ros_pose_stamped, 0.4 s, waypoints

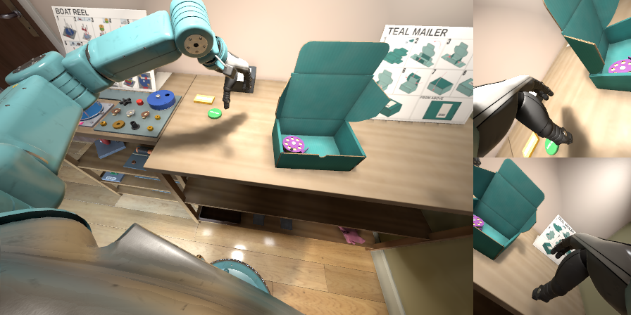R 501 -330 999, 33 8 -94, 91 23 34, 81, tips 15 -1 124, 21 94 125, 4 95 125. L 587 203 948, 6 0 -100, -97 25 -6, 85, tips 15 3 124, 21 -97 125, 4 -97 125. Base. Camera 188 29 1230, 53 24 -81, 40 -92 0
right_pose: {position: {x: 0.5007, y: -0.3301, z: 0.9993}, orientation: {x: 0.607, y: 0.775, z: 0.138, w: 0.107}}
right_gripper: {position: 0.0805}
right_thumb: {thumb_x: 0.0152, thumb_y: -0.0011, thumb_z: 0.1242}
right_index: {index_x: 0.0207, index_y: 0.0944, index_z: 0.1253}
right_middle: {middle_x: 0.0038, middle_y: 0.0945, middle_z: 0.1249}
left_pose: {position: {x: 0.5870, y: 0.2031, z: 0.9482}, orientation: {x: -0.613, y: 0.789, z: -0.020, w: 0.024}}
left_gripper: {position: 0.0848}
left_thumb: {thumb_x: 0.0148, thumb_y: 0.0031, thumb_z: 0.1245}
left_index: {index_x: 0.0210, index_y: -0.0966, index_z: 0.1254}
left_middle: {middle_x: 0.0043, middle_y: -0.0969, middle_z: 0.1248}
base: {forward: 0.0000, left: 0.0000, turn_left: 0.000}

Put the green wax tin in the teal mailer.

right_pose: {position: {x: 0.5008, y: -0.3301, z: 0.9993}, orientation: {x: 0.607, y: 0.775, z: 0.137, w: 0.107}}
right_gripper: {position: 0.0796}
right_thumb: {thumb_x: 0.0153, thumb_y: -0.0011, thumb_z: 0.1243}
right_index: {index_x: 0.0208, index_y: 0.0942, index_z: 0.1253}
right_middle: {middle_x: 0.0038, middle_y: 0.0947, middle_z: 0.1250}
left_pose: {position: {x: 0.6363, y: 0.3220, z: 0.8417}, orientation: {x: -0.643, y: 0.766, z: -0.002, w: -0.001}}
left_gripper: {position: 0.0851}
left_thumb: {thumb_x: 0.0149, thumb_y: 0.0030, thumb_z: 0.1245}
left_index: {index_x: 0.0211, index_y: -0.0971, index_z: 0.1254}
left_middle: {middle_x: 0.0043, middle_y: -0.0967, middle_z: 0.1248}
base: {forward: -0.0001, left: 0.0000, turn_left: 0.000}
